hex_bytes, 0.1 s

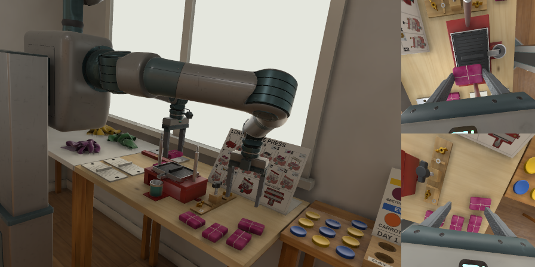R 204 439 936, -1 100 1, 88 1 -48, 102. L -84 386 1224, 0 100 0, -62 0 -78, 84. Base. Camera 542, 3 22 97, 99 -11 0

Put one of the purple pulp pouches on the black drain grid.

7E58928A07F78187D433B7FB81286F80380E80D5D1800800800
